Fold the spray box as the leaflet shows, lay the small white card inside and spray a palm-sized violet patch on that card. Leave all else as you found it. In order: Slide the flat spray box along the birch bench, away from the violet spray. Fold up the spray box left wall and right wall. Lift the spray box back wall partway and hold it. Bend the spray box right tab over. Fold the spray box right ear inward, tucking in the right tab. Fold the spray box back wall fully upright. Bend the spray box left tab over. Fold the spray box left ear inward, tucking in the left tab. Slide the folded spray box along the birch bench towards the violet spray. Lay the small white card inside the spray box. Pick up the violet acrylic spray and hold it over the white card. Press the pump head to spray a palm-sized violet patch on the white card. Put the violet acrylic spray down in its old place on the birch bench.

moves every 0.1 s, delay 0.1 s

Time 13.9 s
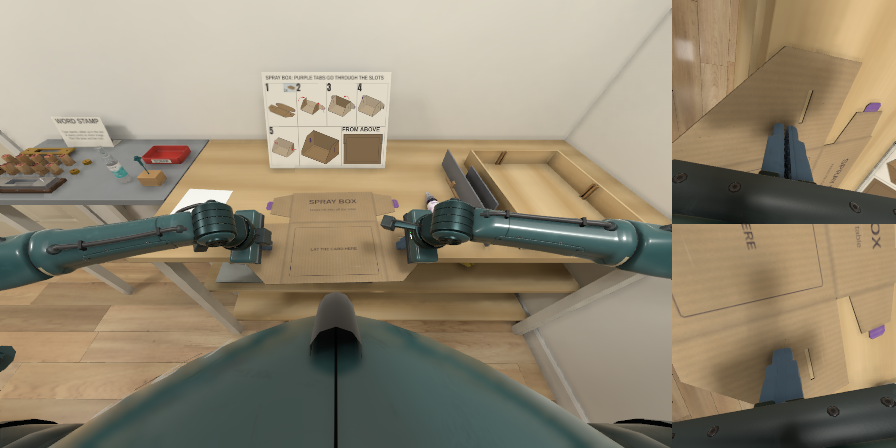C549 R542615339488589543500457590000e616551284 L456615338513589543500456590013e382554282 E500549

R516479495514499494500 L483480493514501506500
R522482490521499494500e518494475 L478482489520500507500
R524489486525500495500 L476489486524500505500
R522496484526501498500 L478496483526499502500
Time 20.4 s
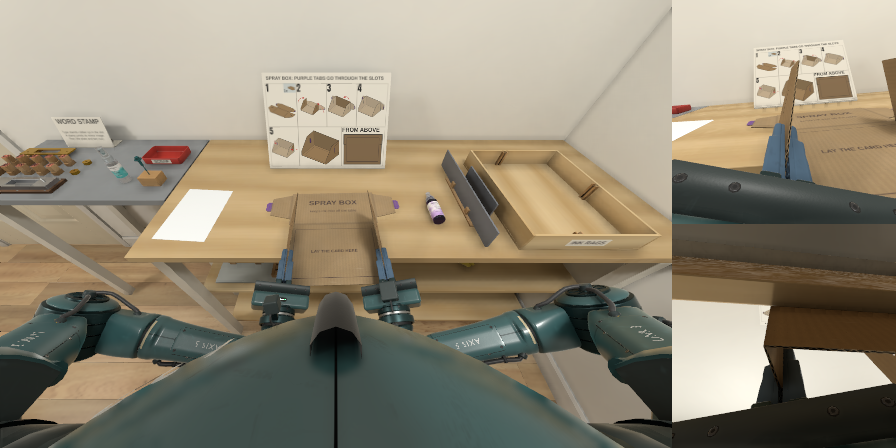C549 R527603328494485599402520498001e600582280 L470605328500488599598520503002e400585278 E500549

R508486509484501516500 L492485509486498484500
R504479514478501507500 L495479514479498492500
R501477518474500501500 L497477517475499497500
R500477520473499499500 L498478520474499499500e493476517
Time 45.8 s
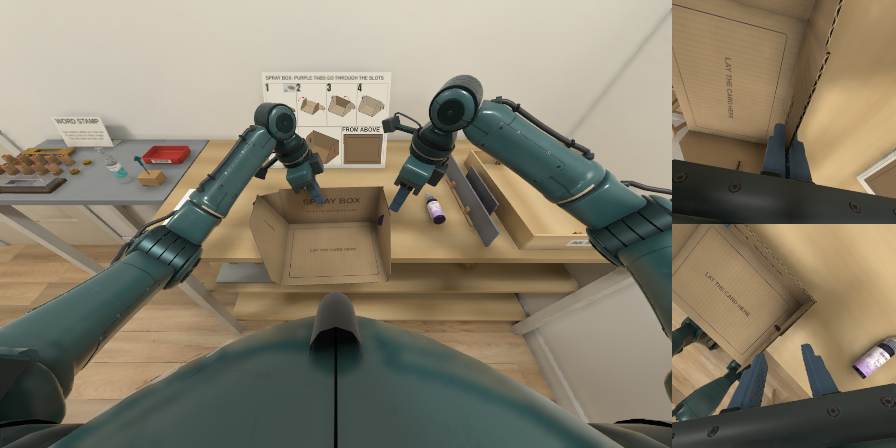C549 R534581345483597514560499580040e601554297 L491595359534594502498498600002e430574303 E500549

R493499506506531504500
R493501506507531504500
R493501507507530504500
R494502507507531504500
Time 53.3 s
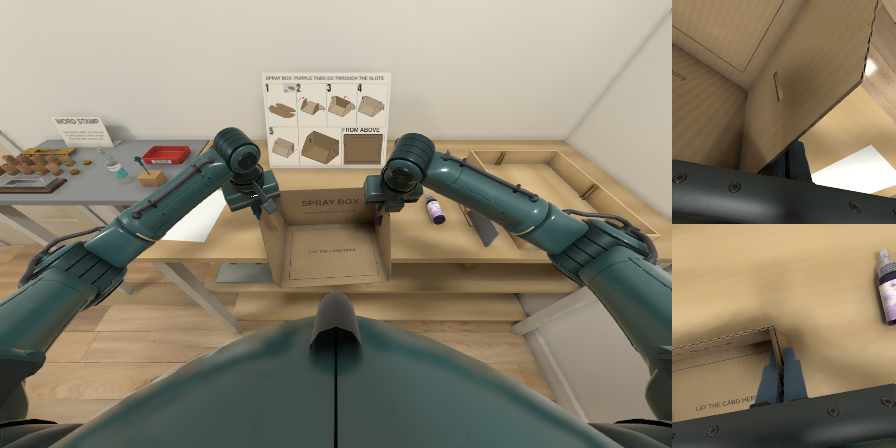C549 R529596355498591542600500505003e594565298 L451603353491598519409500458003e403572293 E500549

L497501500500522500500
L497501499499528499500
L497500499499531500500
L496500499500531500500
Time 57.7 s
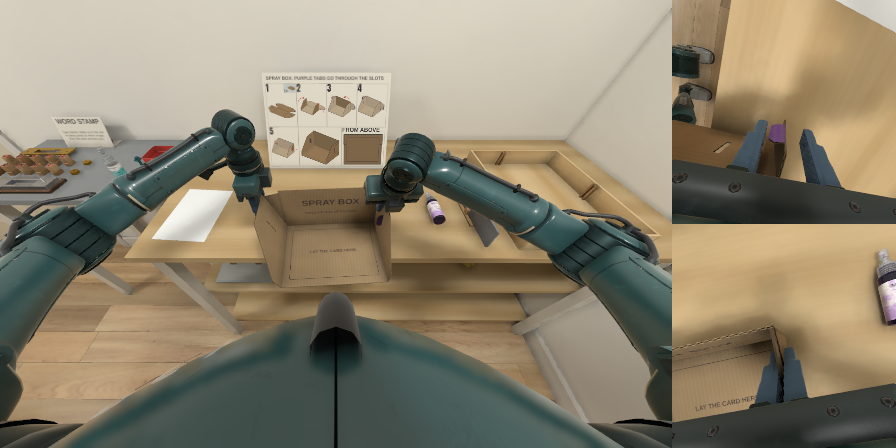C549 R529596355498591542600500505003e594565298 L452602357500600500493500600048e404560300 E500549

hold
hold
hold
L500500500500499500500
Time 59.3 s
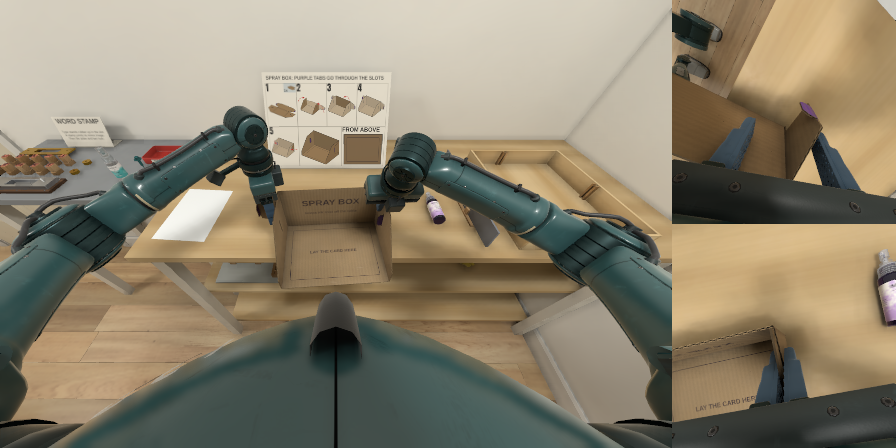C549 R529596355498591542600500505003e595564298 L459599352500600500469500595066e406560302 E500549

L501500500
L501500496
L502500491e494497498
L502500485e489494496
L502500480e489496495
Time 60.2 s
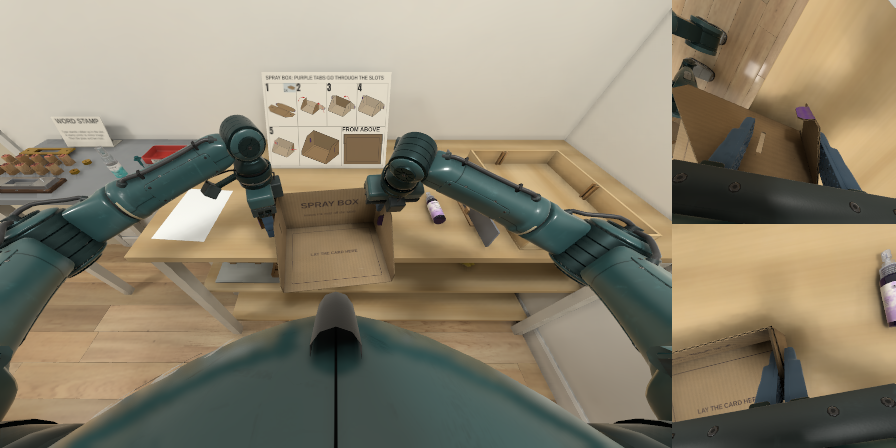C549 R529595354497591542600500506004e595564297 L461599341500600501472499596066e401560299 E500549

L505500492499509500500
L504500496499508500500
L504500499500507500500
L503500500500507500500
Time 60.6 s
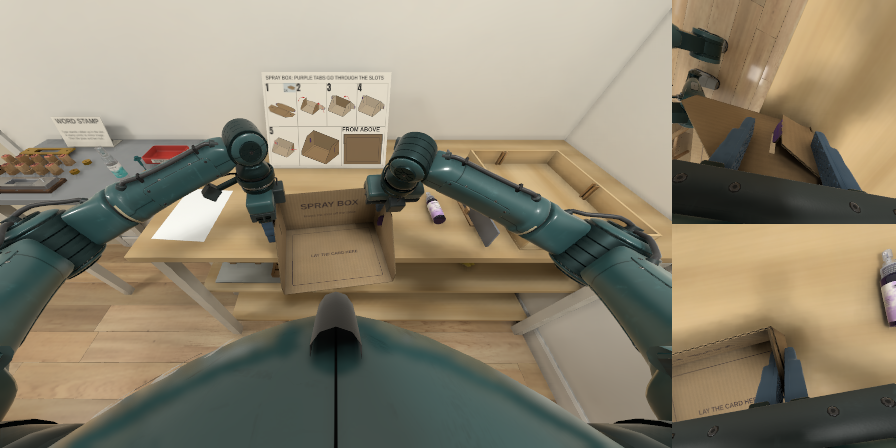C549 R529595354497591542600501506004e595564297 L463599339500600500483500599066e401560299 E500549

L504500500500507500500
L504500500500507500500
L503500500500506500500
L503500500500504500500
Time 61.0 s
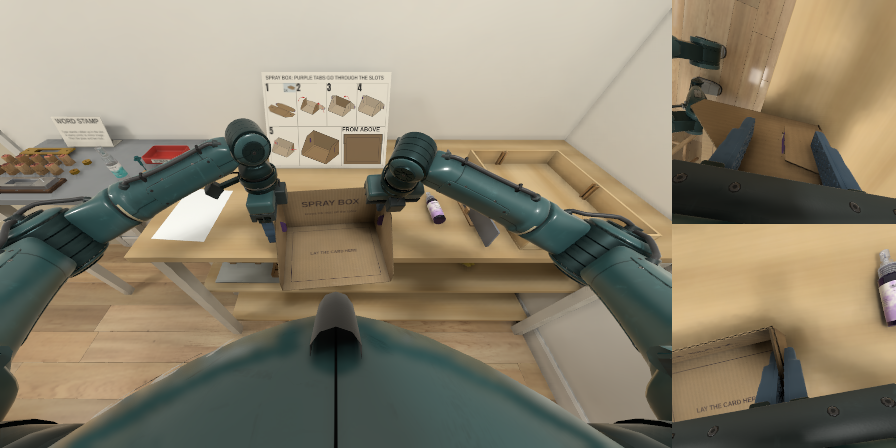C549 R529595355498591542600500505003e595564297 L464599339500600500492500600066e402559299 E500549

hold
L502500500
L497500499500500500500
L493500499500499500500
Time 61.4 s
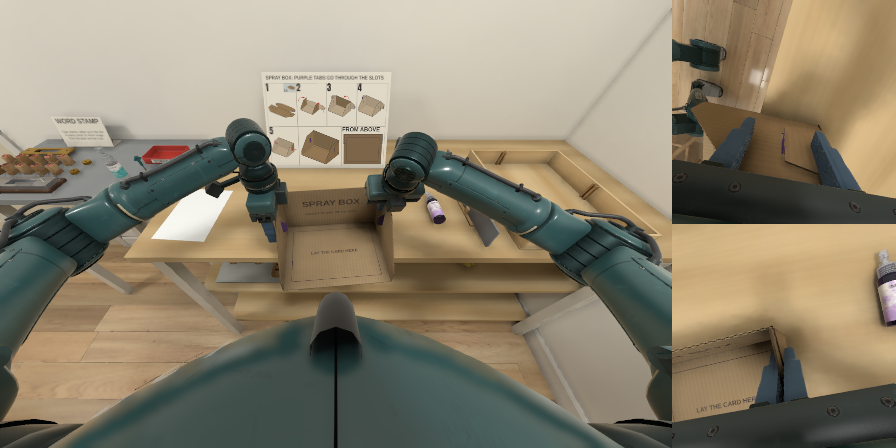C549 R529595355498591542600500505003e595564297 L463599339500600500492500600066e402559299 E500549

L491500499
L492500500500499500500
L496500500500499500500
hold
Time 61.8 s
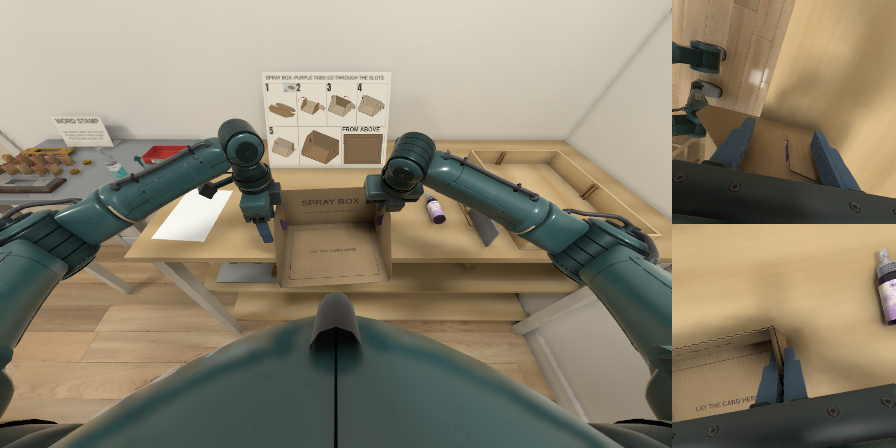C549 R529595355498591542600500504003e594564298 L461599339500600500491500600066e400559298 E500549

hold
L494499500500500500494
L487499500500499500500
R500500502 L477499502501495499500
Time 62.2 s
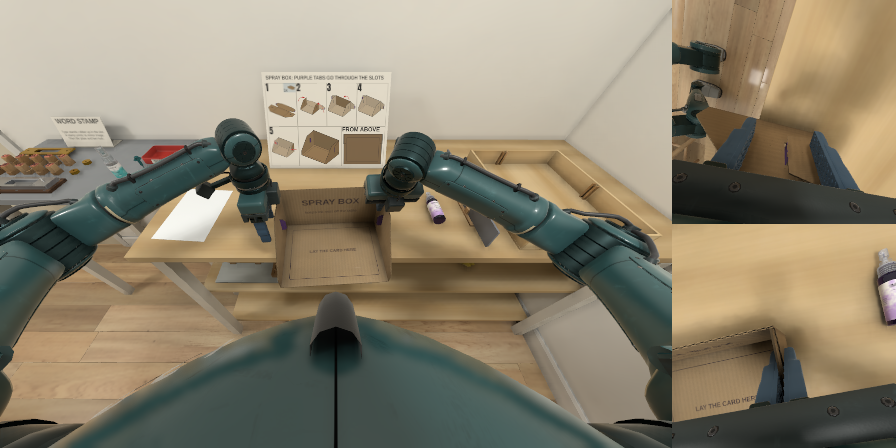C549 R529595355498591542600500504003e594564298 L458598339500600500490500600060e398559297 E500549

R500500505 L471500505503490498500
R501500512500501500500 L466502511505482497500
R501500517500502500500 L463504516506475496500
R502500521500502500500 L461505519507471495500
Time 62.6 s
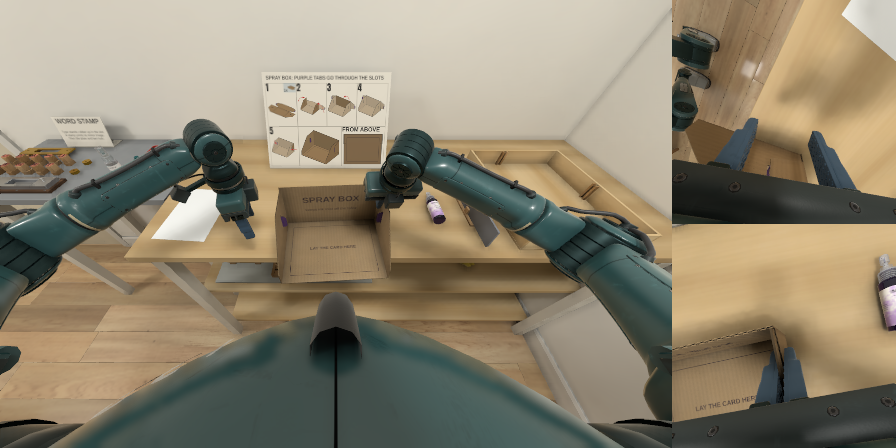C549 R529595359499591542600500503003e593564299 L445599343503600506467495594060e389558289 E500549

R502500522501502500500 L461505520507469495500
R502500522501502500500 L462505520507469496500
R502500522500502500500 L461505520507469496500
R502500522500502500500 L461505520508470495500
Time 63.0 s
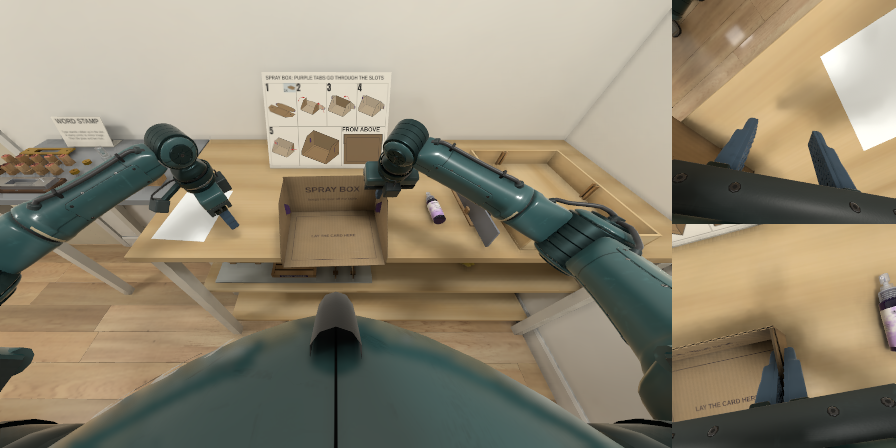C549 R530595368500591542600500500003e589563302 L428601351504598518428490569060e382558281 E500549

R501500521501502500500 L460505520508470495500e489496486
R501500517 L461505520508470496500
R501500513500501500500 L460504520508469496500
R501500507 L460505519508469495500
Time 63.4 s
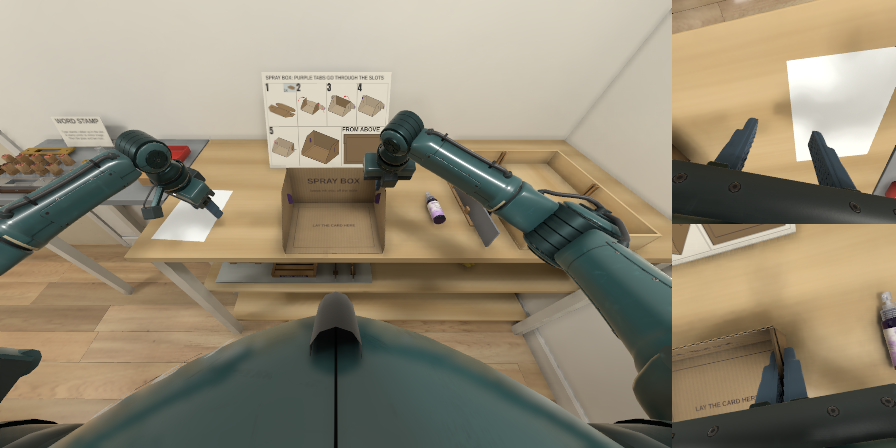C549 R531595376501591542600500498003e586561304 L412603360500595530405490530060e379558276 E500549

L460505519508469495500
R500500500 L460505519507470495500
L462504518507471496500
L469503514506476497500
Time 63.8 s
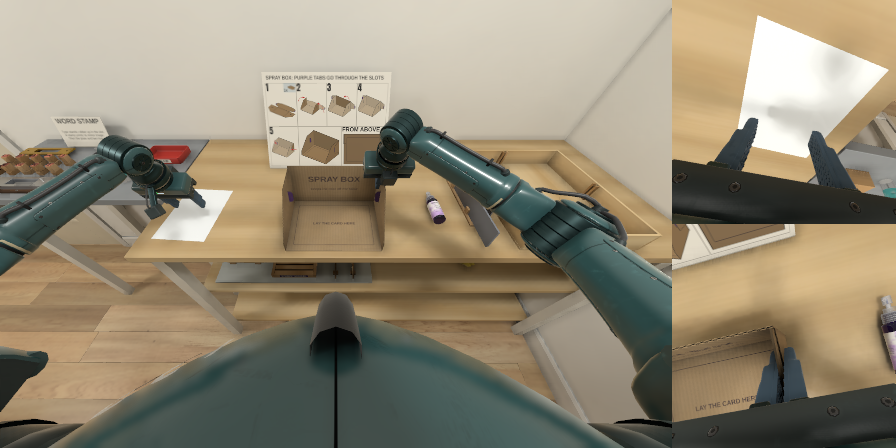C549 R531595376501591542600500498003e585561304 L395605368491592538401497485060e379559275 E500549

L478502510505483498500
L488501505503491499500
L496501502
L500500500500500500500
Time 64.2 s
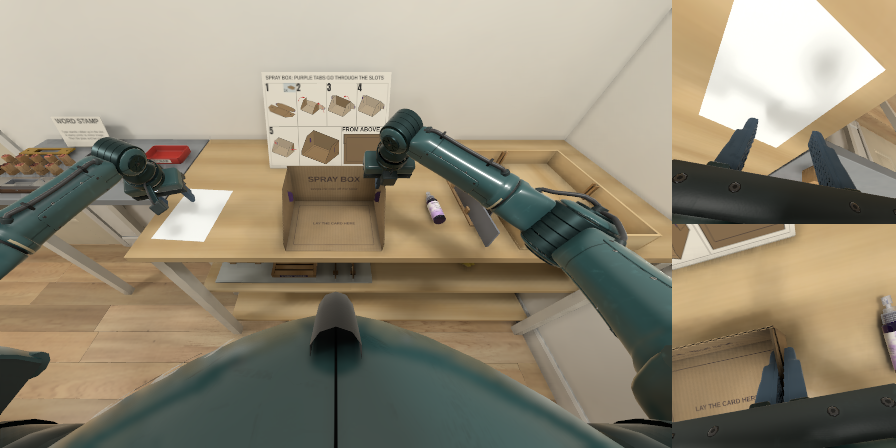C549 R531595376501591542600500498003e585561304 L389606371487591540405500470060e379560276 E500549

hold
R500500500500500500540 L500501500
R500500500500500500540 L500507500
R500500500500500500540 L500515500
R500500500500500500540 L500523500
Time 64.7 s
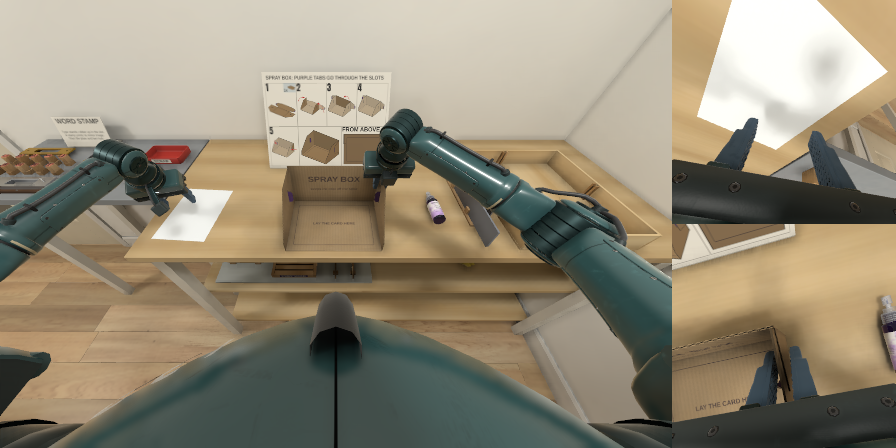C549 R531595376501591542600500498024e585561304 L389609371487591540405500470060e380561275 E500549

R500498499 L500525500
R500490496 L502520498500502500500
R500481492 L503511497500505500500
R500472487e506488502 L506506494500510500500
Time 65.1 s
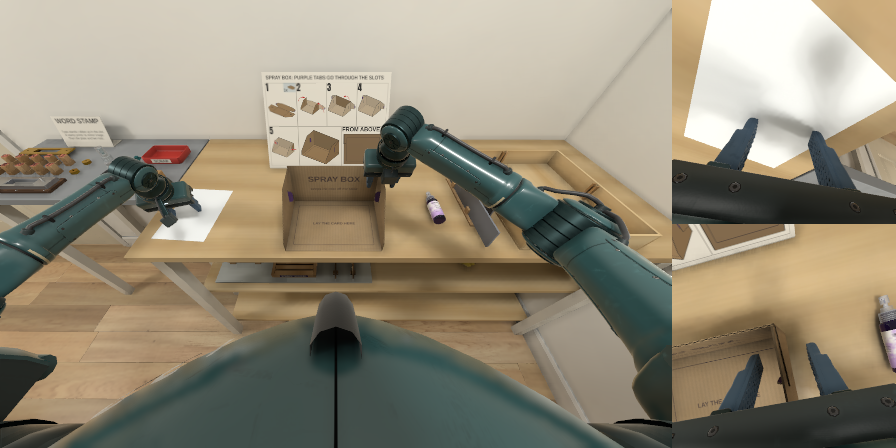C549 R531591374501591542600500498055e586560304 L390616371488590541404500473060e380563275 E500549

R501469485e508487501 L510506490499516500500
R510474487e513489498 L514506486499521500500
R521483490501500500500 L516506484498524500500
R534493493 L518506484498526500500
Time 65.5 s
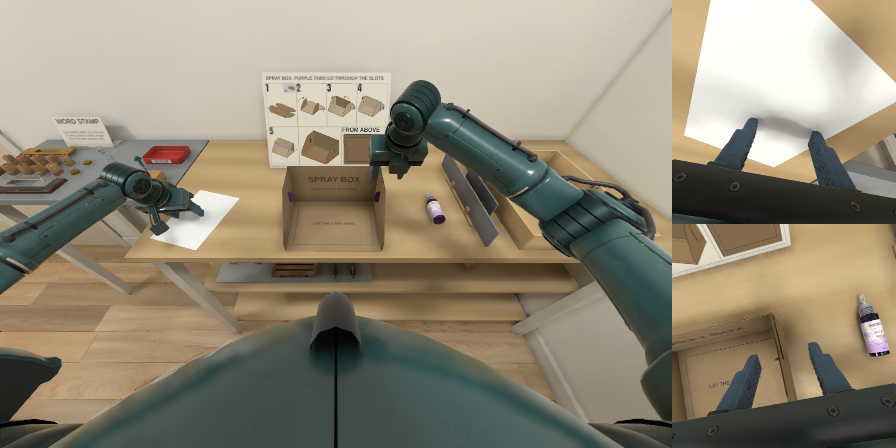C549 R535581369501590543600500498055e592556303 L394616366500590543400500499060e377561270 E500549

R543500496 L519506484498527500500
R547503497501500500500 L519506483499526501500
R548504497 L518506482499526501500e494493492
R546505496501499500500 L519506481498526501500
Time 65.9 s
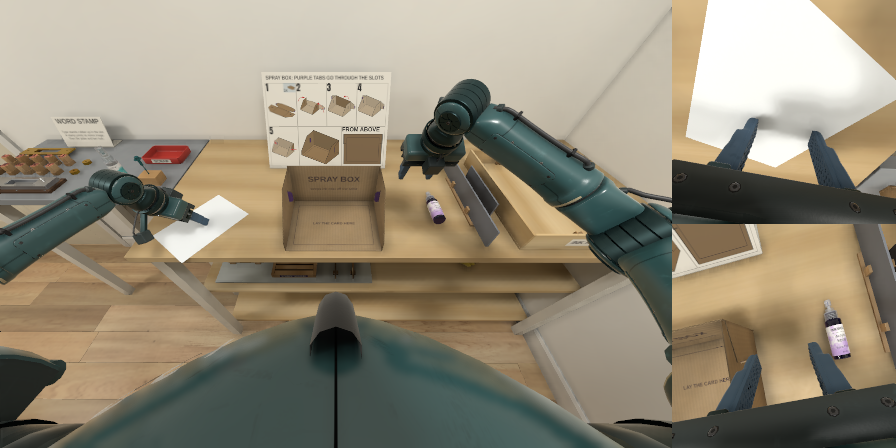C549 R554581367500590544600500498055e605556294 L402616360515590541406500535059e374559266 E500549

R543508497 L519506482498527501500
R535517498 L520506481498527501500
R526526500 L519506481499526501500
R520531500 L520506481499526500500
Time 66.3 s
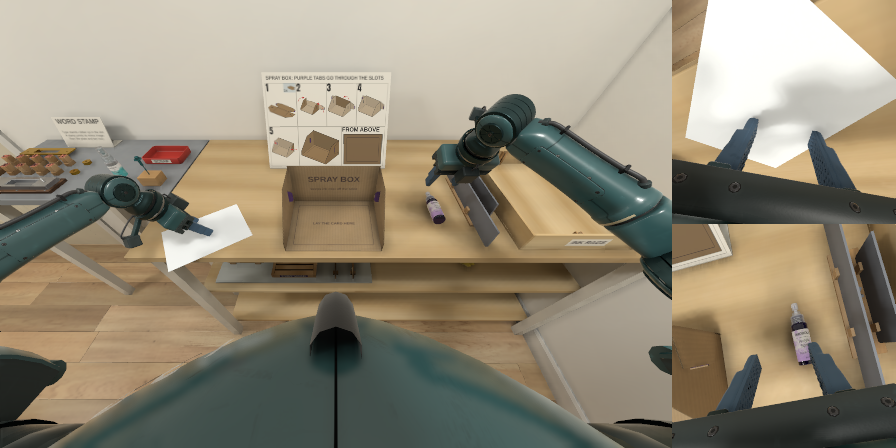C549 R569588366500589545600500499055e614557284 L409616353528590533426499567059e373558264 E500549

R516531500e509504486 L520506480499526501500
R511524500 L520506480499526501500
R506515500501500500500 L519506480499525501500
R503507500 L517506483499521501500
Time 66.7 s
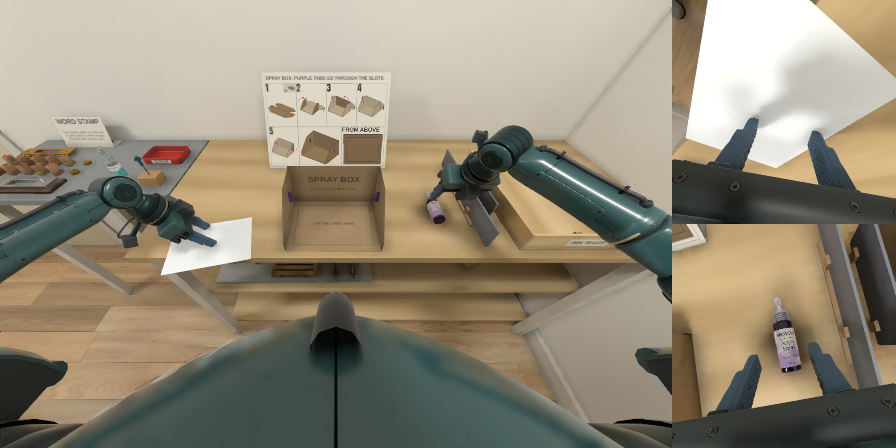C549 R574598366500589545600500499055e617559280 L417616346538590520454499589059e373558264 E500549

L512506487499515501500
L507506492499509501500
hold
hold
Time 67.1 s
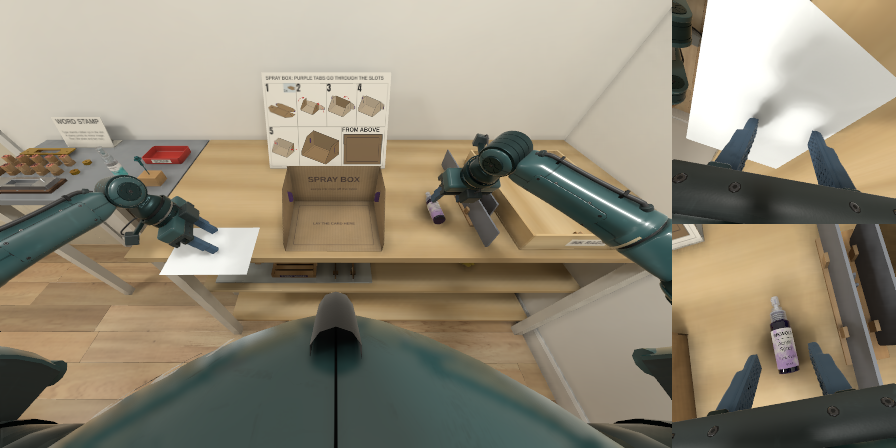C549 R574598366500589546600500499055e617559279 L420616343540591514467500594059e373559265 E500549

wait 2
L501501498500500500481
L501495497501501501500
L500488495506504504500
L498483492511508507500
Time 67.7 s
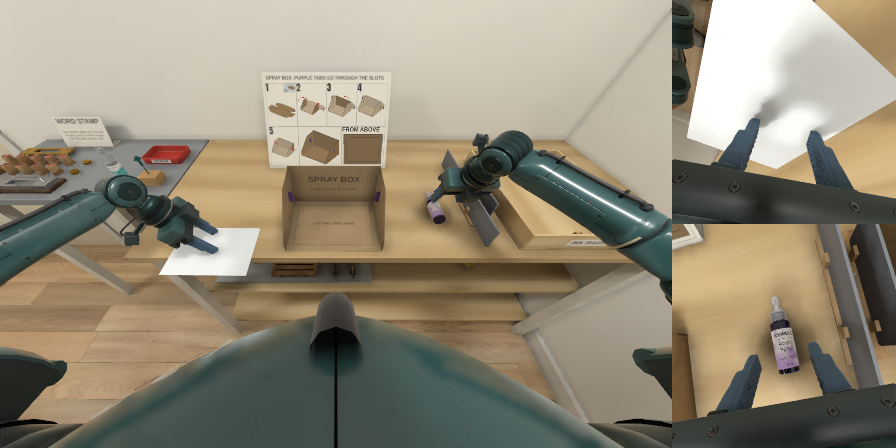C549 R574598366500589546600500499055e617559279 L421615342539591515468499595047e372557263 E500549

L497485486516512511500
L497489483520515513500
L498491482521516514500
L498491482521516515500
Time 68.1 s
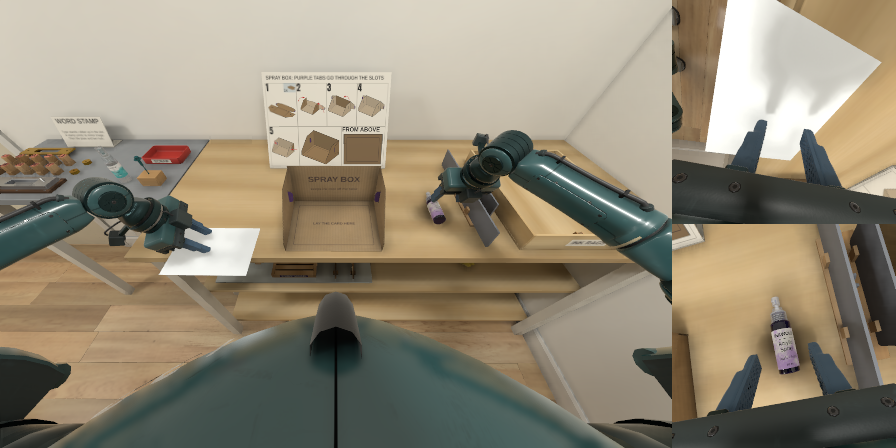C549 R574598366500589546600500499055e617559279 L419609336529591531488471595040e367547252 E500549

L498491482522516515500
L498492483521515514500
L499494484519510510500
L500497486518505505500
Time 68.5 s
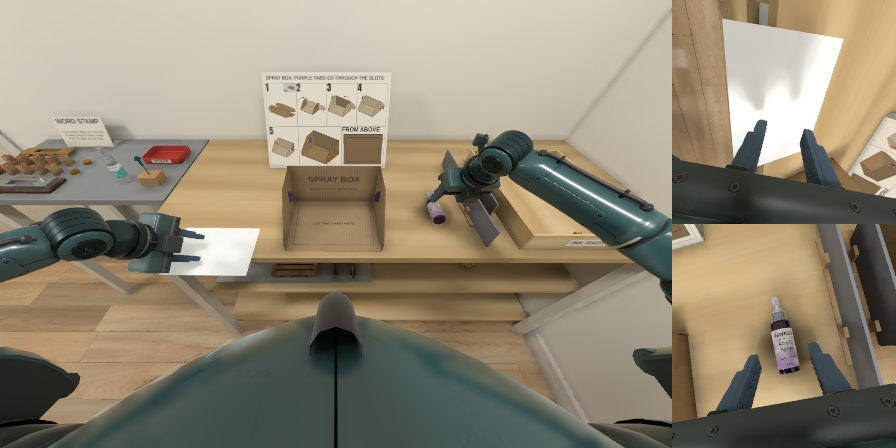C549 R574598366500589546600500499055e617559279 L418606329520582554516443581040e364534242 E500549

L500499486516503502500
L500501487515501500500
L500502488513498499500
L501503489513497498500
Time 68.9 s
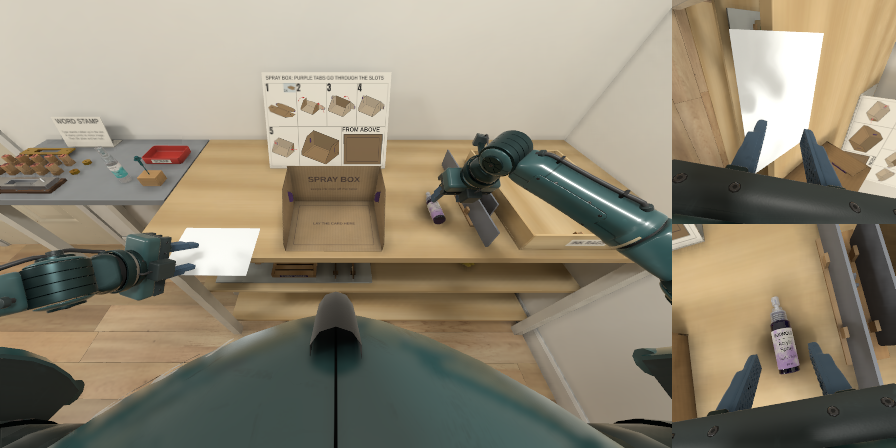C549 R574598366500589546600500499055e617559279 L418606323519568570519427566040e365527237 E500549

L500503490513497497500
L500503490514496496500
L500504489516496496500
L501505489518496496500
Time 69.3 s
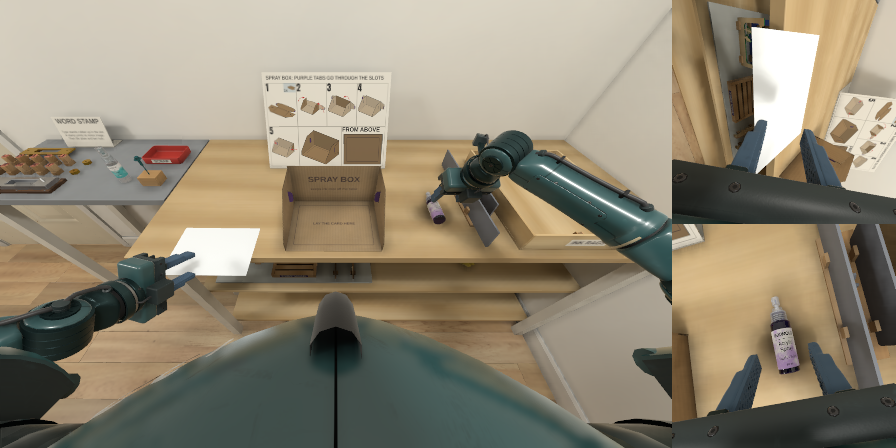C549 R574598366500589546600500499055e617559279 L418607319518553583512415551040e365529237 E500549

L501508490520496496500
L501513494523497496500
L502517498525498495500
L503518503524498496500
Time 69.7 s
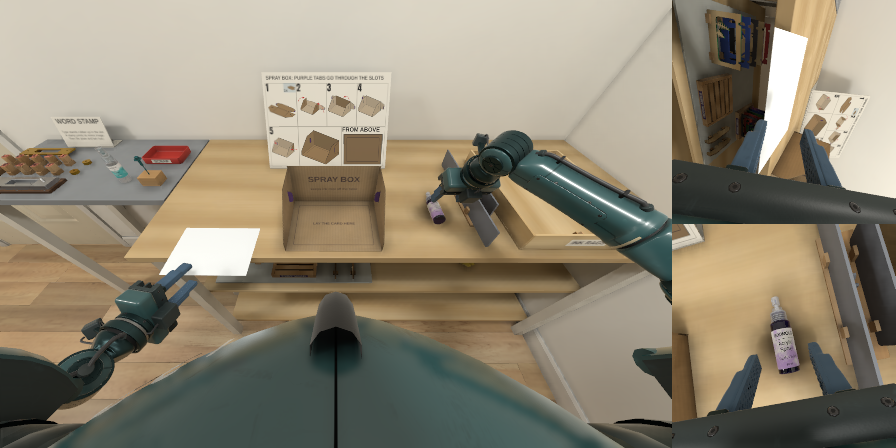C549 R574598366500589546600500499055e617559279 L418611315515524596505403524040e365544243 E500549

L504514508520498497500e511544520
L504509516512499498500
L503503521
L502501518501500500500
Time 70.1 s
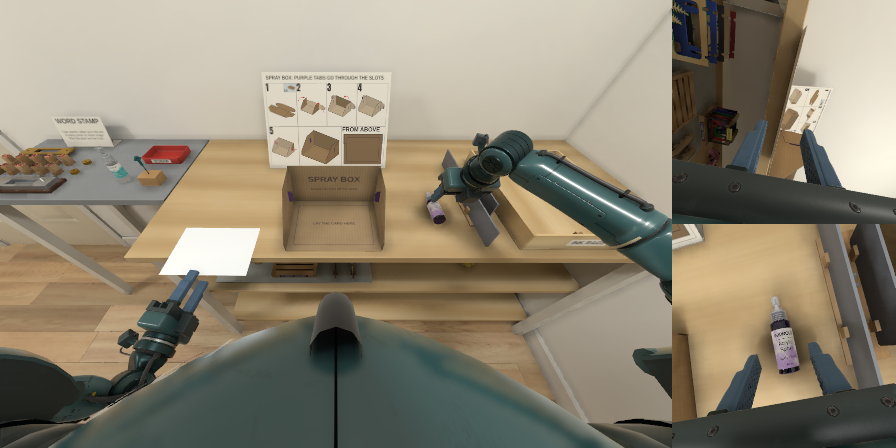C549 R574598366500589546600500499055e617559279 L420616320514500599500400500040e369557249 E500549

L501500512
hold
hold
hold
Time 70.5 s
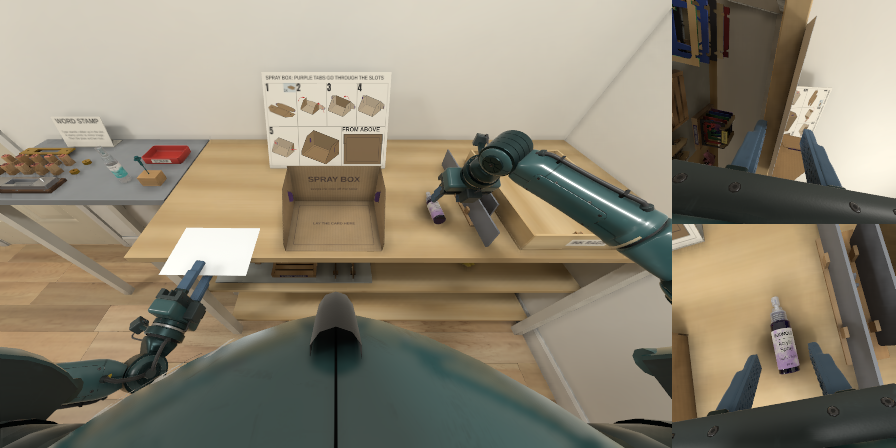C549 R574598366500589546600500499055e617559279 L420616324514500599500400500040e369558250 E500549

L500500500
L500500500500500500460
hold
hold
hold
